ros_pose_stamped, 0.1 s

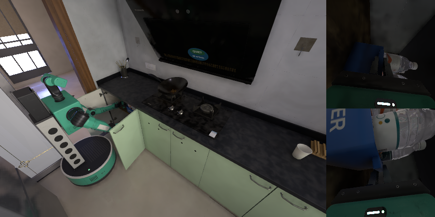R 818 -96 488, 80 61 0, 0 0 100, 14. L 815 122 488, 79 -61 0, 0 0 100, 14. Base. Camera -106 -1328 1687, 59 51 -63, 64 -77 -3
right_pose: {position: {x: 0.8181, y: -0.0959, z: 0.4880}, orientation: {x: 0.314, y: 0.632, z: 0.635, w: 0.314}}
right_gripper: {position: 0.0138}
left_pose: {position: {x: 0.8153, y: 0.1225, z: 0.4880}, orientation: {x: 0.634, y: 0.313, z: 0.314, w: 0.634}}
left_gripper: {position: 0.0138}
base: {forward: 0.0000, left: 0.0000, turn_left: 0.000}

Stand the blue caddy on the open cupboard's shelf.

right_pose: {position: {x: 0.8175, y: -0.0951, z: 0.4867}, orientation: {x: 0.317, y: 0.630, z: 0.634, w: 0.317}}
right_gripper: {position: 0.0398}
left_pose: {position: {x: 0.8137, y: 0.1227, z: 0.4836}, orientation: {x: 0.632, y: 0.313, z: 0.319, w: 0.633}}
left_gripper: {position: 0.0398}
base: {forward: 0.0001, left: 0.0000, turn_left: 0.000}
